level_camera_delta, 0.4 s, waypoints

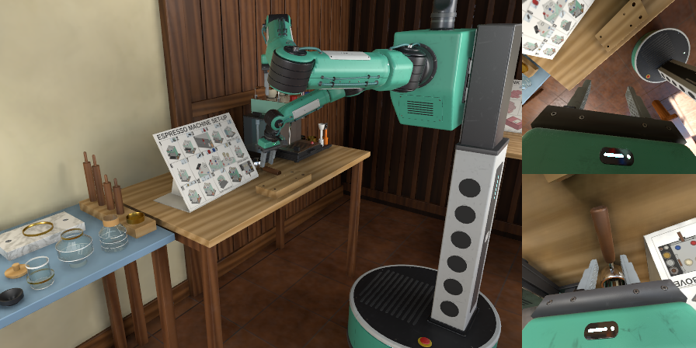R 12 586 1699, -17 97 19, -73 0 -68, 41. L 53 223 1382, -1 100 1, 100 1 1, 64. Base. Camera 628, -1 35 94, 100 2 0

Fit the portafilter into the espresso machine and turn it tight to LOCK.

R496522504500500500500 L500500500 B500500500
